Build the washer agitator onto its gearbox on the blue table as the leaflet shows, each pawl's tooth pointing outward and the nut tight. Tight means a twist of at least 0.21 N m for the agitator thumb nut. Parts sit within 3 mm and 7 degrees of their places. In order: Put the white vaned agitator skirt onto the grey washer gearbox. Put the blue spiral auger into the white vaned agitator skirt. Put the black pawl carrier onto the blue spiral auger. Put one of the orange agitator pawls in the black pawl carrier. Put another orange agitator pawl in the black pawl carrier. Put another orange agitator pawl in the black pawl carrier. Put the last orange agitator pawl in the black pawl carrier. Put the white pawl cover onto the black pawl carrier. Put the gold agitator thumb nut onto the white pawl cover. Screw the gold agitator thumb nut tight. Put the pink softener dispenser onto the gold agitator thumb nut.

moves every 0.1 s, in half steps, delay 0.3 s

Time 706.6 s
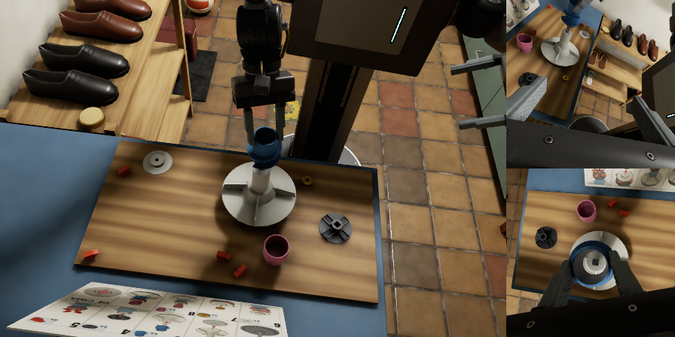C557 R512664370510589455402500479048e453588431 L602643385414549515504478597110e709649392

hold
hold
R501498502
hold
R500502500
R499506498501502502500
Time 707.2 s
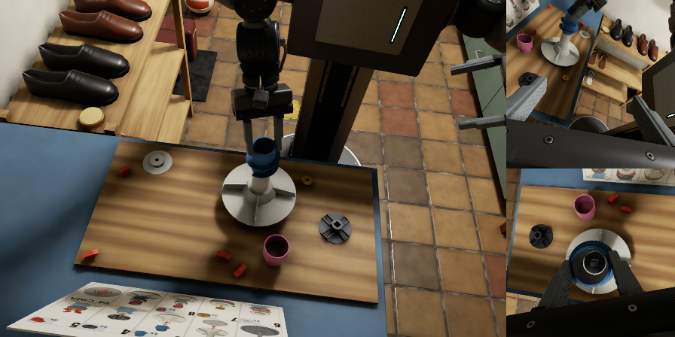C557 R512670370510589455402500479048e453591428 L602643385414549515504478597110e709649392

R500508500
R500508500
R500508500
R500508500
R499510503
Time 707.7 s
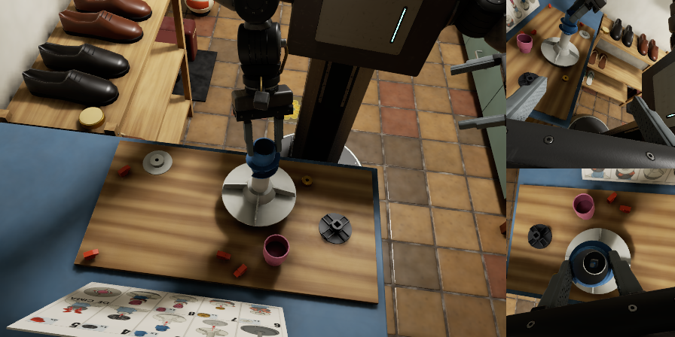C557 R512671370509589455402499480048e453592427 L602643385414549515504478597110e709649392

R501510502
R500506500
R500502500
hold
hold
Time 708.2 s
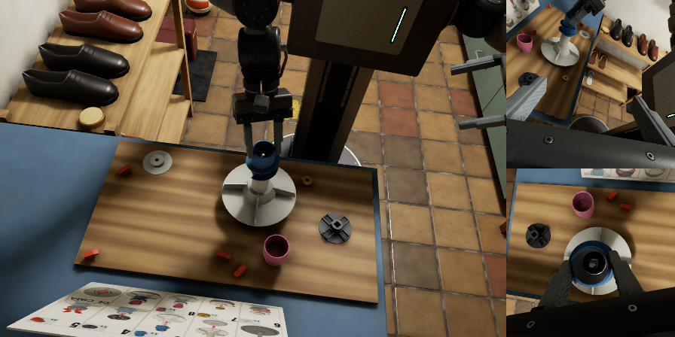C557 R512674370509589455402499480048e453593425 L602643385414549515504478597110e709649392

R500516500
R500534500
R500550500
R500556500
R500554500
R500546500
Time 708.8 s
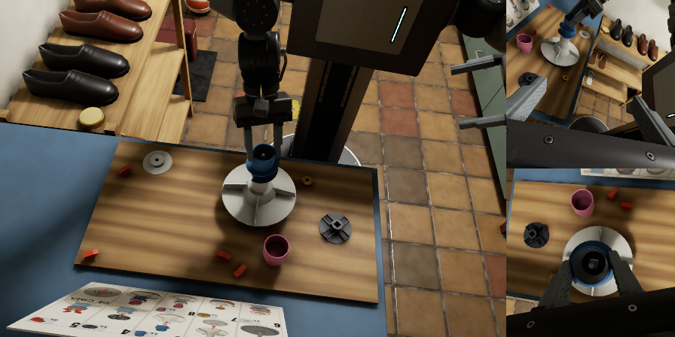C557 R512678370509589455402499480048e453597423 L602643385414549515504478597110e709649392

R501532502e500518488
R499520503e502508495
R498508501
R500502500
hold
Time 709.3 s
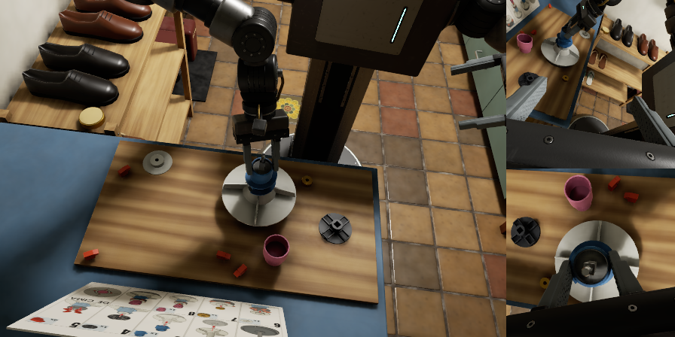C557 R512690370509589455402499480048e453603419 L602643385414549515504478597110e709649392

hold
R500500500500500500517
hold
hold
hold
hold
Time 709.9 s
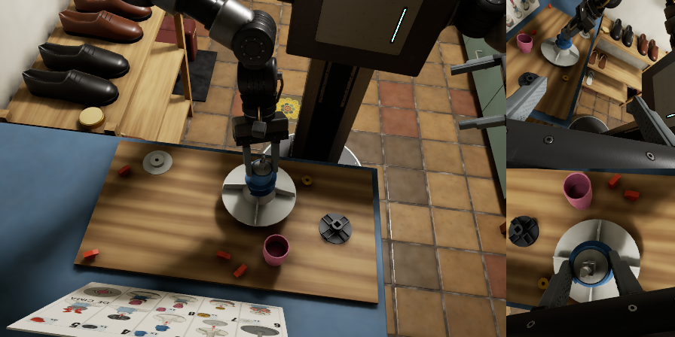C557 R512691370509589455402499480054e453603418 L602643385414549515504478597110e709649392

hold
R501484502
R501464502
R504444498500498500500
R510436497500494500497
R522434490500490500500
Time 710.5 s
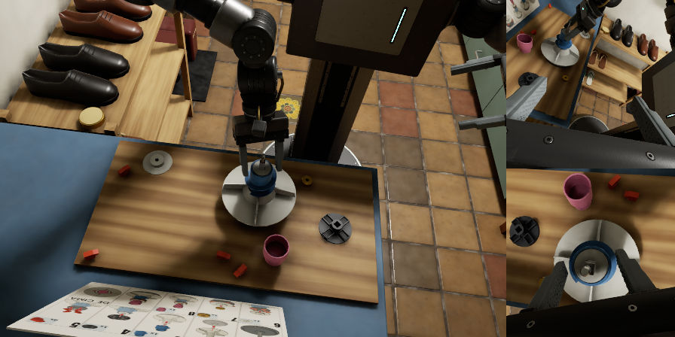C557 R512687370509589455402499480065e453601420 L602643385414549515504478597110e709649392

R537440484500486500500
R558454477499478498496e532474492
R575468470497472499494e539484479
R590484464497464499500e546498463
R601494460498460496496e552510453
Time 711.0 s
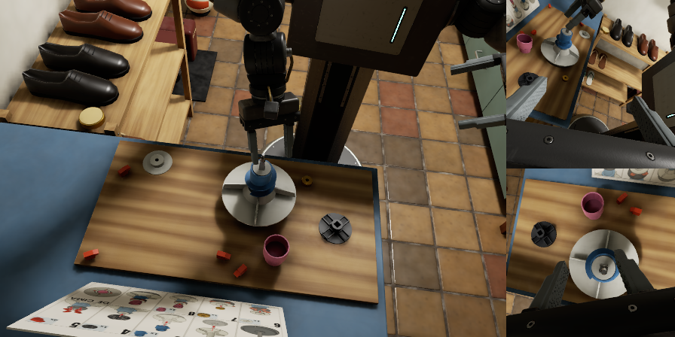C557 R519673367514589456405500469060e457593422 L602643385414549515504478597110e709649392

R607500457498456496500e556516449
R607508457496456497497e559520449
R601526460496458497500
R591548466498464496500
R566576475498474496500
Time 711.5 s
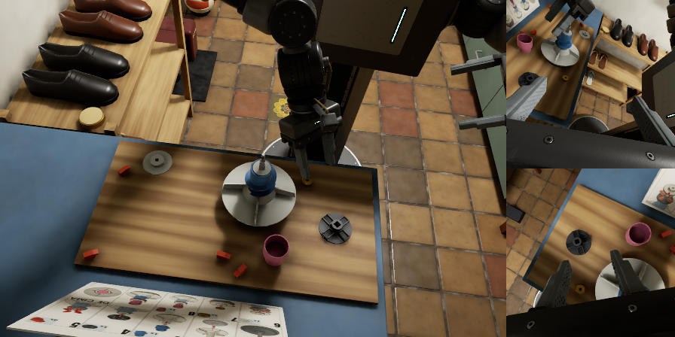C557 R544671357529588462421500439049e470595411 L602643385414549515504478597110e709649392

R537598484497486499500
R514610492497494499500
R502612499e502574471
R499608503e501570477
R498596501e501566481
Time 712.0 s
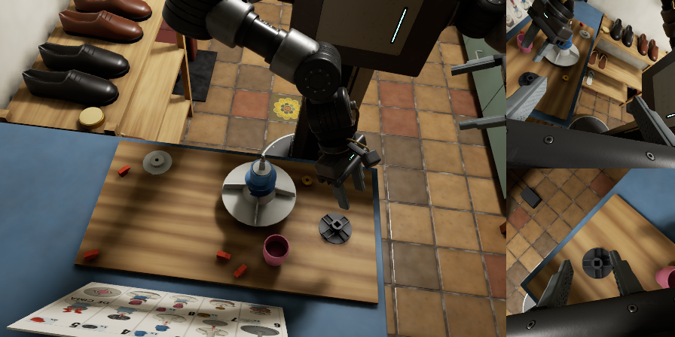C557 R559687351537587468435500424049e479606401 L603643385414549515504478597110e709649392

R498574501e504552486
R498548501
R498524501500500500500
hold
hold
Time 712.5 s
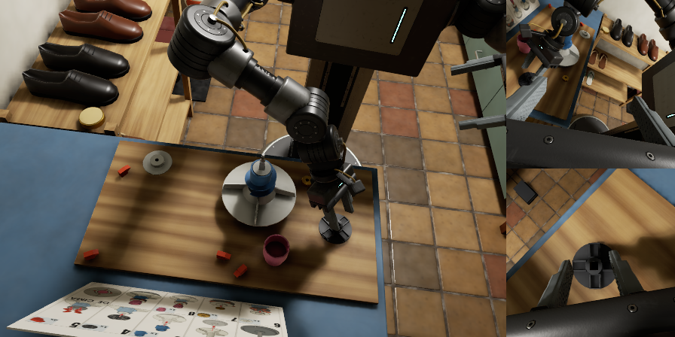C557 R559712351538587467435500424049e481624395 L602643385414549515504478597110e709649392

hold
R501512502
R501526502
R500534500
R499532498
R498520501
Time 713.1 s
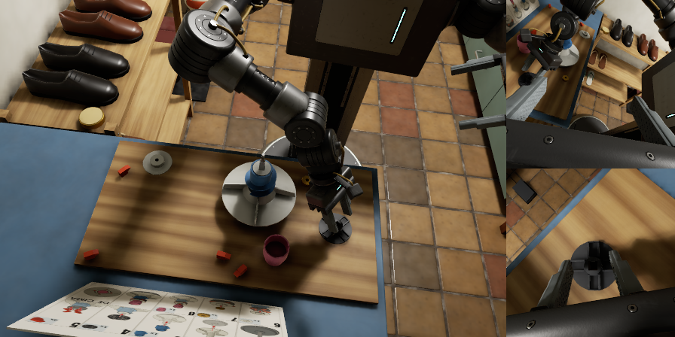C557 R559714352538587468435500424049e481627394 L602643385414549515504478597110e709649392

hold
hold
R500500500500500500460
R500500500500500500460
R500500500500500500460
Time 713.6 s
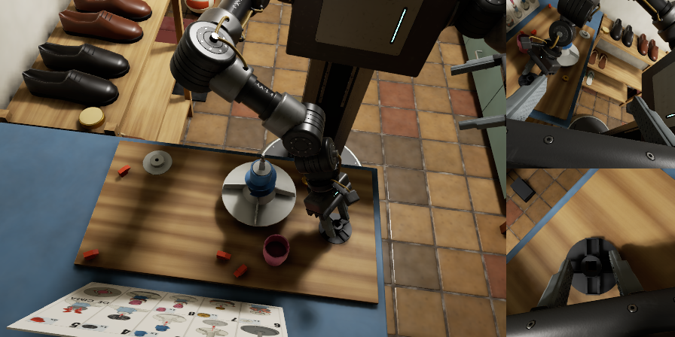C557 R559720351538587468435500424049e481630393 L602643385414549515504478597110e709649392

hold
R500500500500500500465
hold
hold
hold
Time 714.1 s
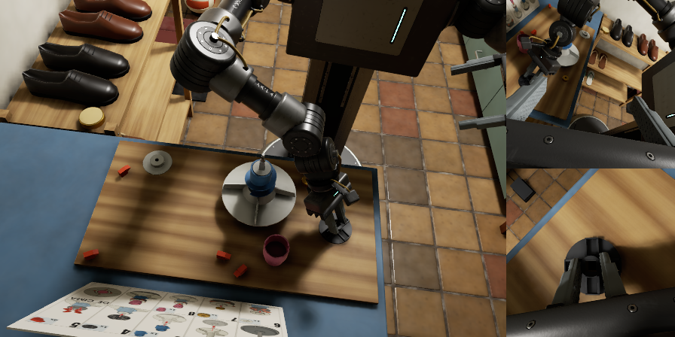C557 R559720351538587468435500424025e481630393 L602643385414549515504478597110e709649392

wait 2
R500484500
R498468501
R496454502500502500500
R493450504500504500500
R482446508500510500500
R467442511500516500500
R454432516500524500500
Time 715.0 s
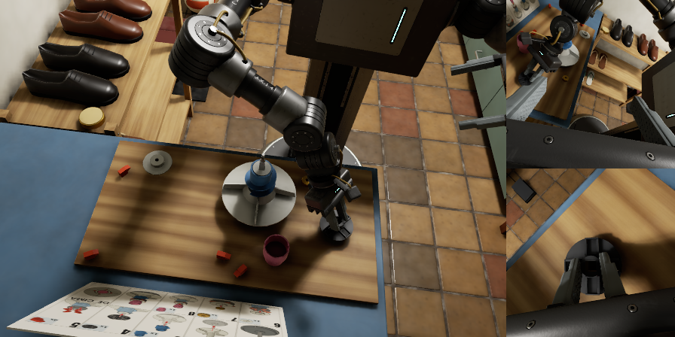C557 R558713352537587467434500425024e480625395 L602643385414549515504478597110e709649392

R444422519500532500500e471428534
R437414523500536500500
R437412526500536500500
R435410527501536502500
R434412525501536502500
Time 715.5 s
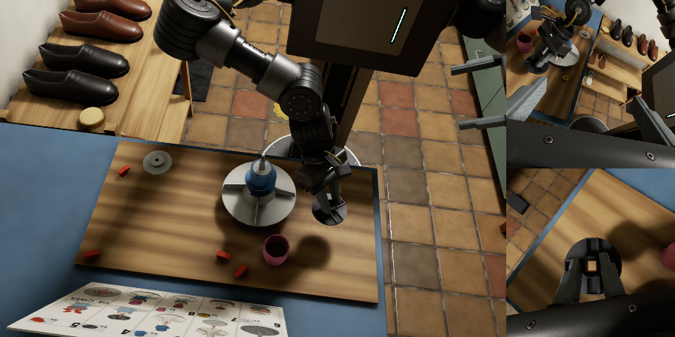C557 R548696355531586460421500439024e472610402 L602643385414549515504478597110e709649392

R432414526501536502500
R426418527500538500500e474432565
R419432531502538499500e470442566
R413448536502538499500
R418474534501532502500
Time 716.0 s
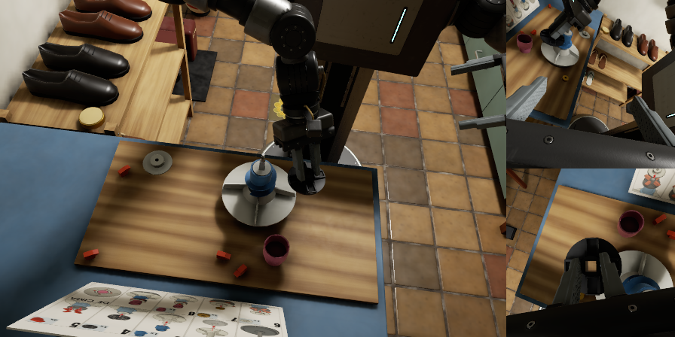C557 R532674362517586453406500466024e465592416 L602643385414549515504478597110e709649392

R430496527501524502500
R459516516501514502500
R482526508
R496520502
hold
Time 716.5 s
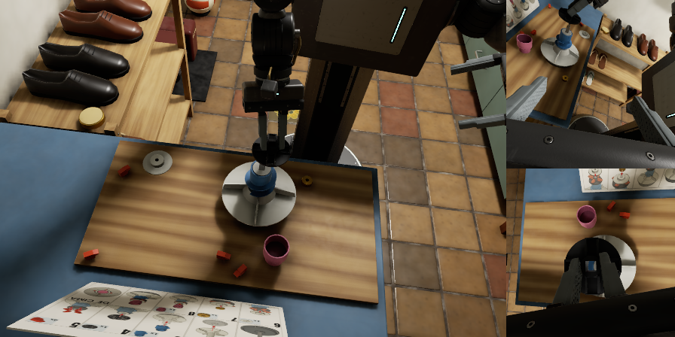C557 R512666370504587450400500492024e456587427 L602643385414549515504478597110e709649392

hold
hold
R500502500
R502506499
R502510499
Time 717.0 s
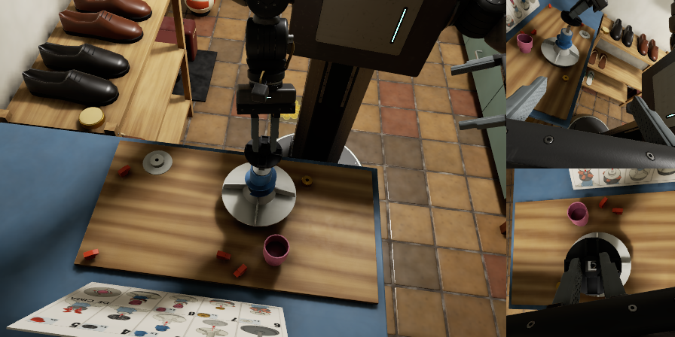C557 R511669370503587450400500494024e456589426 L602643385414549515504478597110e709649392

R500512500
R500512500
R500512500
R500510500
R500510500
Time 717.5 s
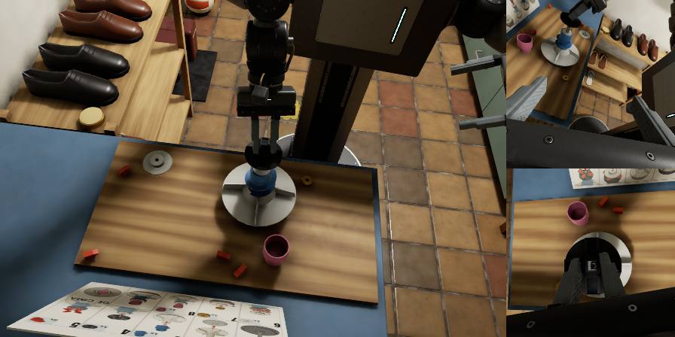C557 R512671370503587450400500494024e456590425 L602643385414549515504478597110e709649392

R500510500
R501512502
R501512502
R500512500
R498510501
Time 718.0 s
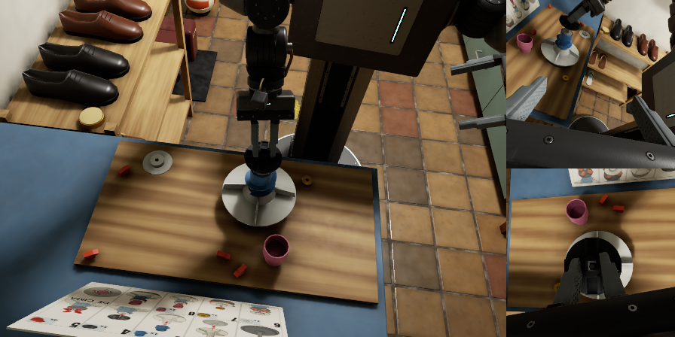C557 R512674370503587450400500494024e456592423 L602643385414549515504478597110e709649392

R498510501
R498512501
R500512500
R500512500
R500512500e503500496
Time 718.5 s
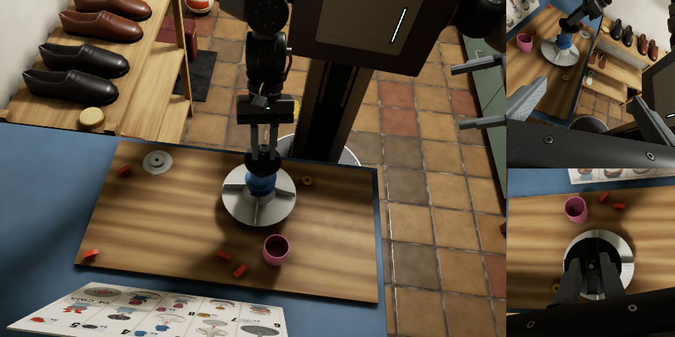C557 R511677370503587450400500494024e456593422 L602643385414549515504478597110e709649392

R500512500
R500510500
R500510500
R500510500
R500512500
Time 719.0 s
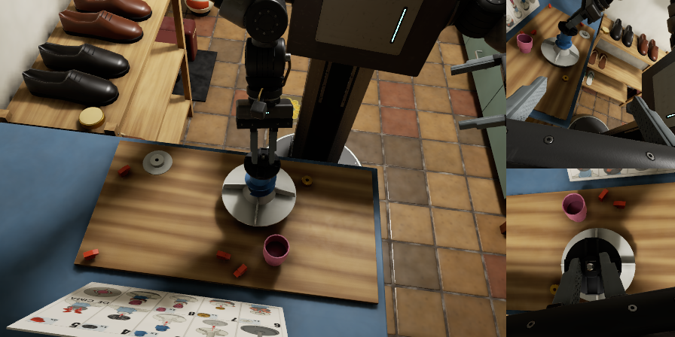C557 R511680370503587450400500494024e457595421 L602643385414549515504478597110e709649392

R500512500
R500508500
hold
hold
R500502500500502500514
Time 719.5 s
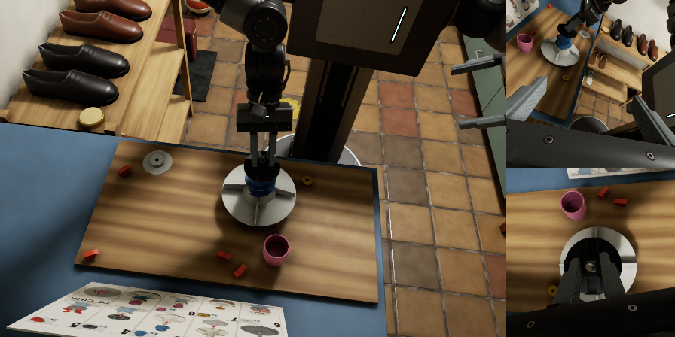C557 R511683370503587450400500494024e457597419 L602643385414549515504478597110e709649392

hold
R500500500500500500500
hold
hold
hold
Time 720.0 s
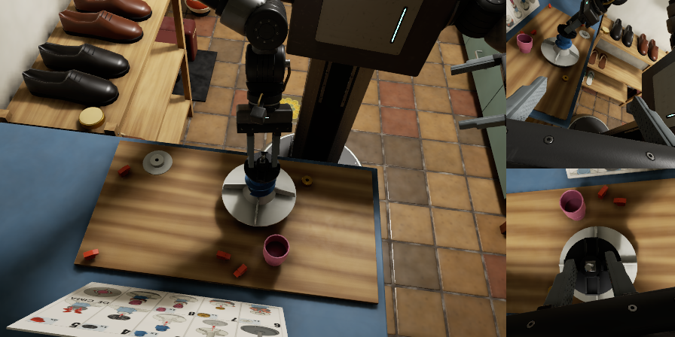C557 R512683370503587450400500494038e457597419 L602643385414549515504478597110e709649392

R501484502
R500468500
R497454495500494500500
R493450488500488500500
R487456475500478500500
R481468465502468499497
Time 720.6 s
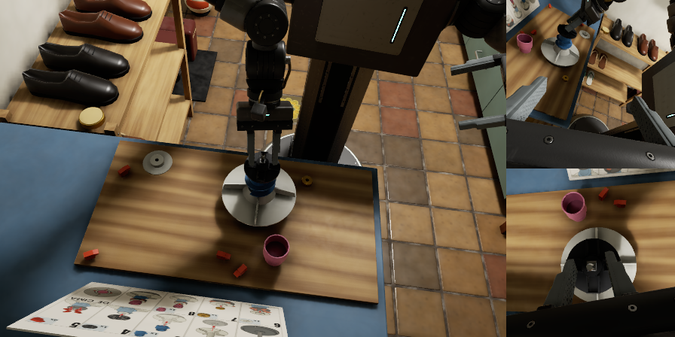C557 R512679370503587450400500494038e456594422 L602643385414549515504478597110e709649392

R476482452501456497500e451532527
R471494443499448498500e454540521
R469500439497444499500e465542510
R468498438497442499500e478538501
R469498439497442499500e492528490
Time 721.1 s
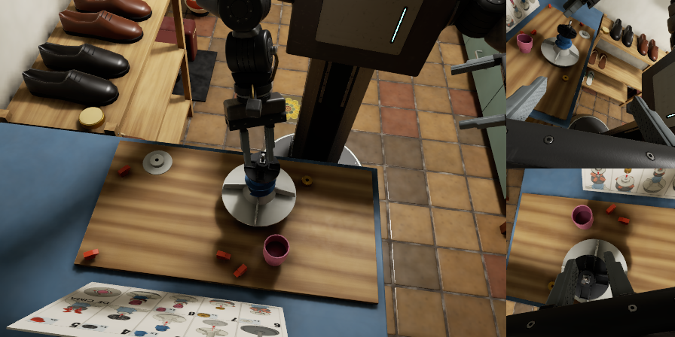C557 R507671361517587454405501467035e446599429 L602643385414549515504478597110e709649392

R469500439497442499497e508518477
R469506439497442499500e522512465
R468514442499442498500
R468528447499446498500
R471544452497452499500
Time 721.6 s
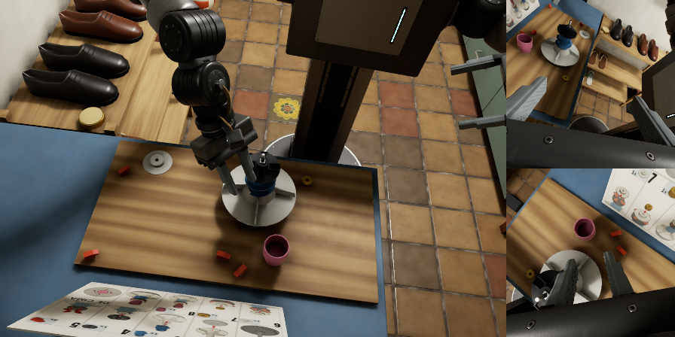C557 R499671346538586466433501426035e446605425 L602643385414549515504478597110e709649392

R477572462498462501500
R486594474498474501500
R491610487
R495612496500496500500
R498608501
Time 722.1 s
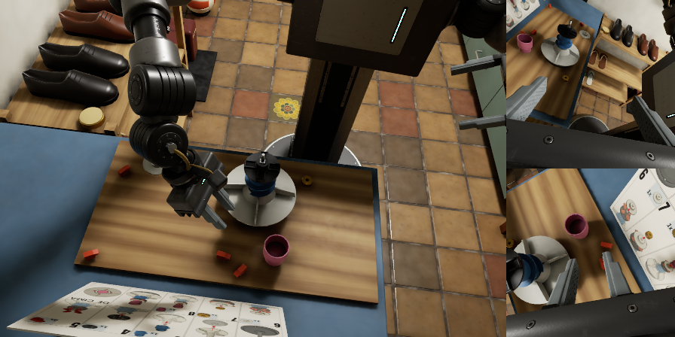C557 R492683334549586484469501405032e457613411 L602643385414549515504478597110e709649392

R501600502
R501578502
R500552500
R500524500
hold
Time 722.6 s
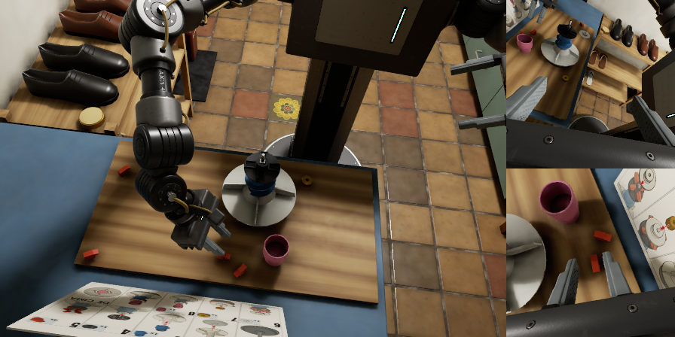C557 R492709333550586487472501404032e457629406 L602643385414549515504478597110e709649392

hold
hold
hold
R500514500
R500526500498502501500
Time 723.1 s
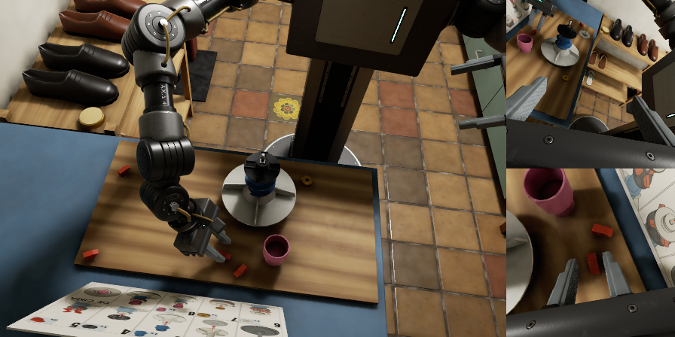C557 R492714333550586486472501404032e457631406 L602643385414549515504478597110e709649392

R500534500
R500530500
R500518500
hold
R501500502
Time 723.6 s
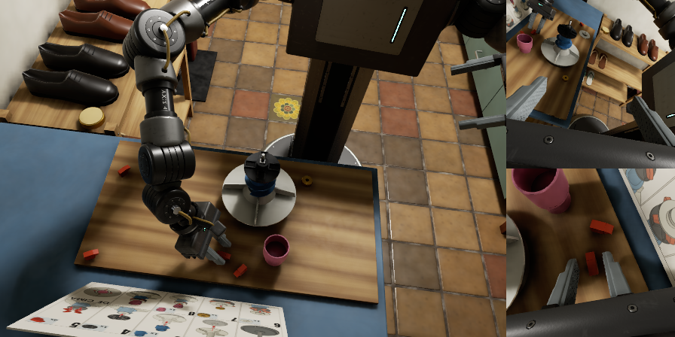C557 R492720333549586485471500404032e457634405 L602643385414549515504478597110e709649392

R501500502500500500468
hold
hold
hold
hold
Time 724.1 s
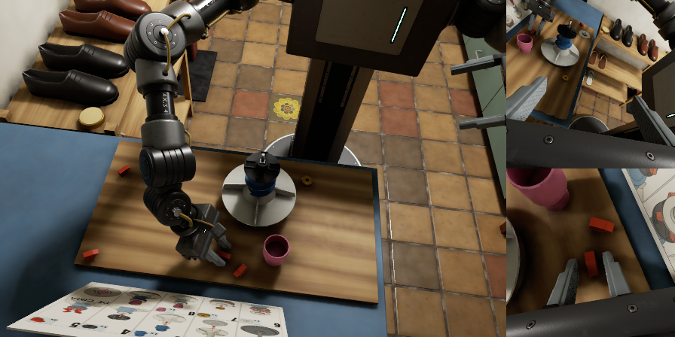C557 R492721333549586485471500404032e457635405 L602643385414549515504478597110e709649392

hold
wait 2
R500484500
R500466500
R502452504
R504446507500498500500
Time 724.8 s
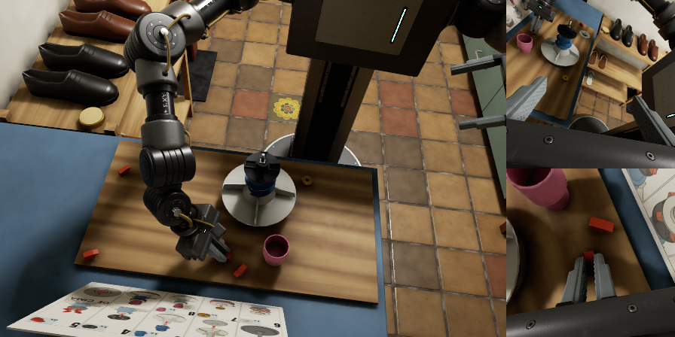C557 R492720333549586485471500404011e457634405 L602643385414549515504478597110e709649392

R511442517497496499500
R518436524496496500500
R526426536494494501500
R531412544492494502500
R536404549492492502500
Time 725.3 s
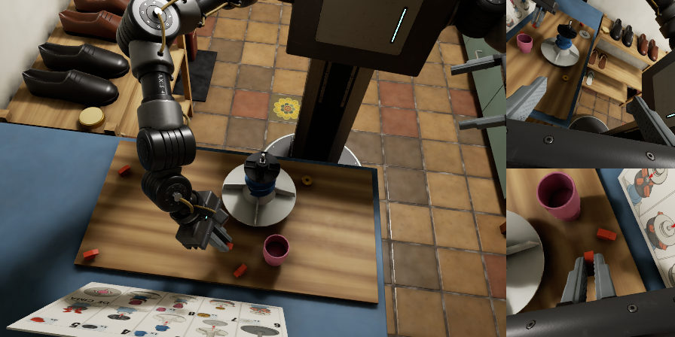C557 R494706336549586484473498404011e453625410 L602643385414549515504478597110e709649392

R538400548492492502500
R538402548492492502500
R536406549492492502500
R540406551491492500500
R542414557491492500500e490450544
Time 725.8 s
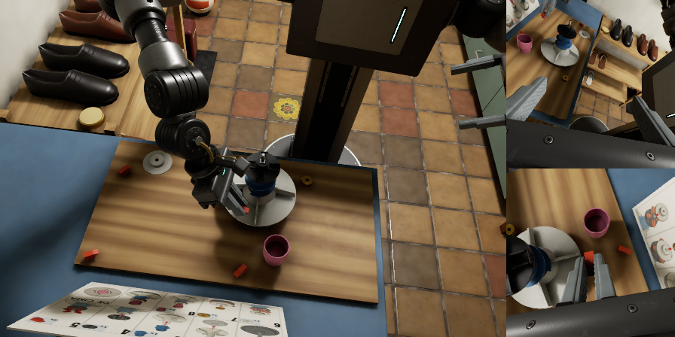C557 R503683347548585480479490403011e447610421 L602643385414549515504478597110e709649392

R550442566491490500500e488462541
R556478572489490501500
R549516564492492502500
R536540549494494501500
R524550530
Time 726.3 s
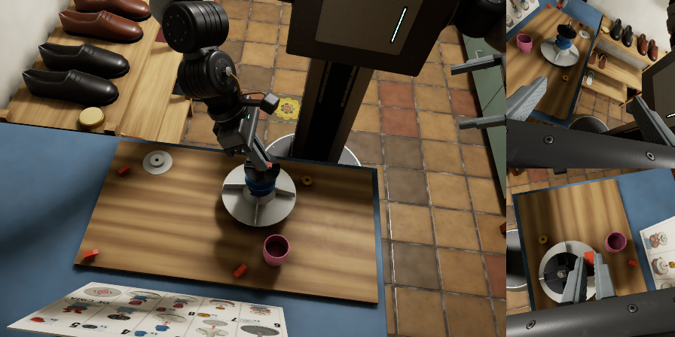C557 R515666363549584476486481403011e443600431 L603643385414549515504478597110e709649392

R514550517
R505544509500498500500
R501538502
R500522500
hold
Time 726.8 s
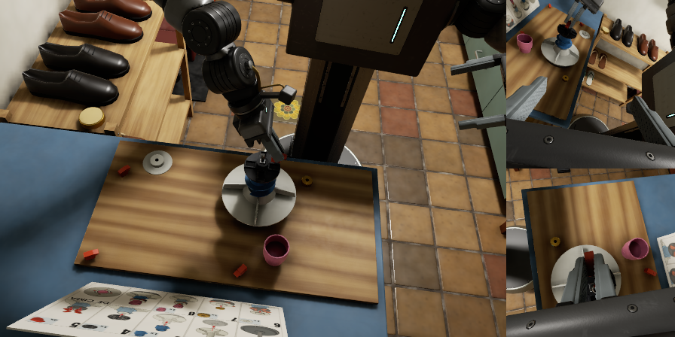C557 R520677370549584475489478403011e441605430 L602643385414549515504478597110e709649392

hold
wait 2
R500504500500502500500
R500506500500504500500
R500508500
R499506503500500500500
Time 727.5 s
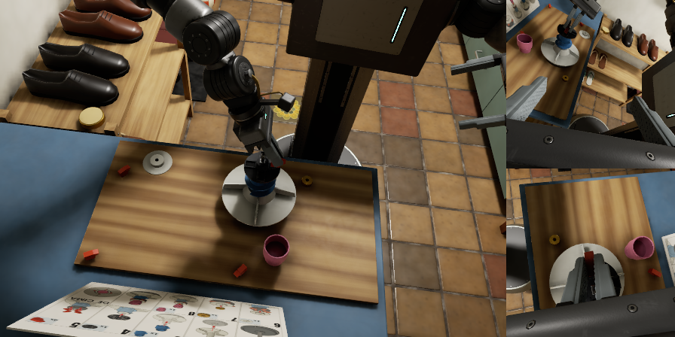C557 R520680370549584476490478403011e441607429 L602643385414549515504478597110e709649392

R497506506500490500500
R493502508500484500500
R494502506504486500500
R496504502509494500500
R499508498518504499500e518492483
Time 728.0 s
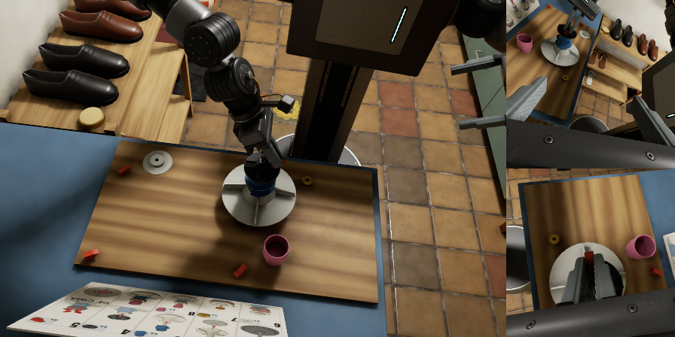C557 R520681371550584477492478403011e440608429 L602643385414549515504478597110e709649392

R502508495527508499500
R501506493529510498500
R501504493522510499500
R500502496
R500500500504502500500
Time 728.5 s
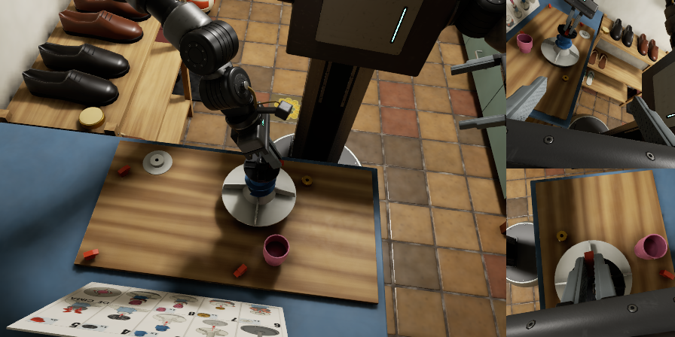C557 R520683371551585489493492401011e444607425 L602643385414549515504478597110e709649392

R501500502
hold
hold
R500500500500500500510
hold
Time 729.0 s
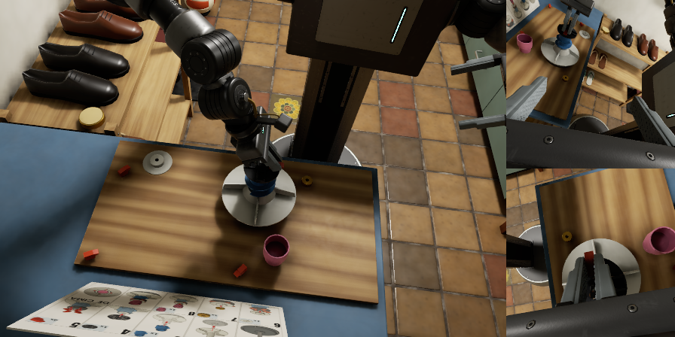C557 R520683370551586494489500401011e445608423 L602643385414549515504478597110e709649392

hold
hold
hold
hold
R500484500
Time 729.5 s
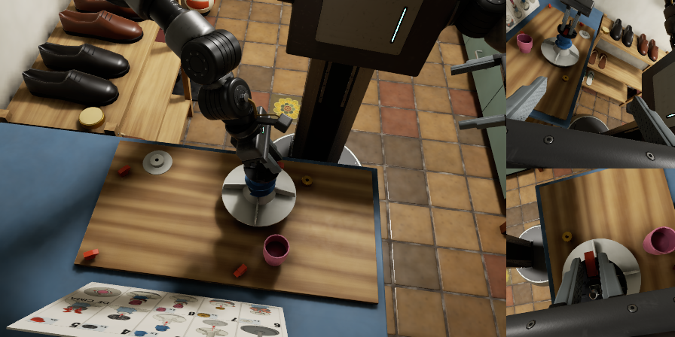C557 R520683370551586495489500401021e446608423 L602643385414549515504478597110e709649392

R498468496500504500503
R495458482500518500500
R492462468500534500507
R487470455500546500500
R485478449500552500500
R485492447500556500500
R484502450498558501503
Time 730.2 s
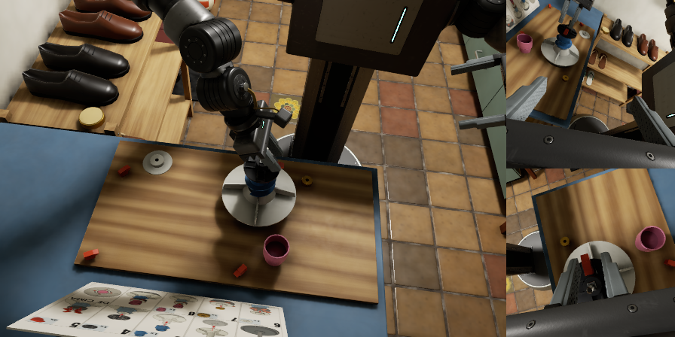C557 R519676367550586489477500403028e445605425 L602643385414549515504478597110e709649392

R483514452498558501500e511502487
R482520455498556501500e515498485
R483528457500556500500
R484532459500556500500
R482538460500558500500
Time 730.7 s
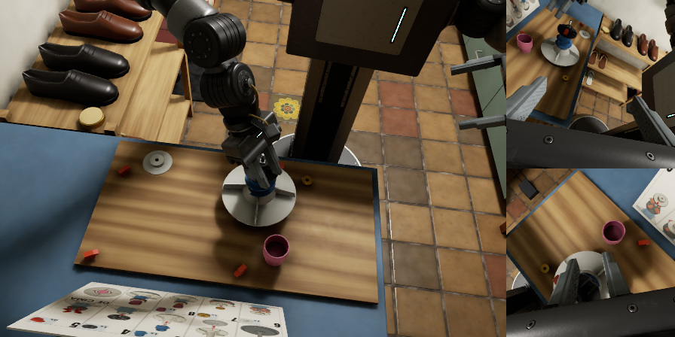C557 R515675354539586467435500424031e447604424 L602643385414549515504478597110e709649392

R482538460498558501500
R482540462498558501500
R482542464500558500500
R482542464500556500500e555512454
R482542464498556501500e561512453
